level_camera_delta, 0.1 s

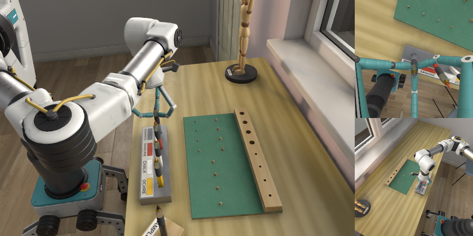R -111 578 673, 0 100 0, -12 0 -99, 15, tips 0 -13 166, 12 7 167, -13 9 167. Base. Camera 1411, -5 65 76, 100 8 0

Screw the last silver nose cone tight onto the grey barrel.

R500504500501546501510t500494500i506504500m495502500
